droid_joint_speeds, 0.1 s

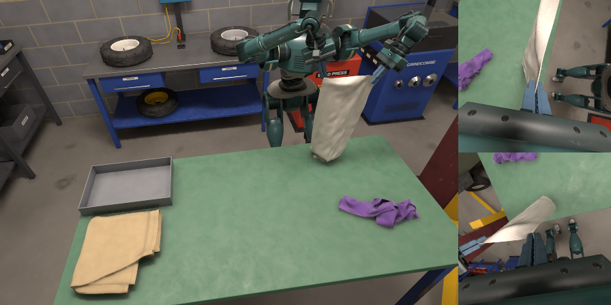R joints 119 32 -80 73 118 -101 -117, 490 -123 1273, 8 34 -94, -17 -92 -34, 2. L joints 126 32 -107 75 -38 81 -51, 503 93 1223, -2 -52 -85, -100 3 0, 2. Torso joints 405. Base. Camera 1409 -646 1823, -72 11 -69, 19 98 -5

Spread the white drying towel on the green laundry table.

[-0.03, 0.05, 0.12, 0.01, -0.06, -0.12, -0.58, 1.00, 0.13, -0.18, 0.03, -0.20, -0.02, 0.24, 0.06, 1.00, -0.001, 0.000, 0.000, 0.00]
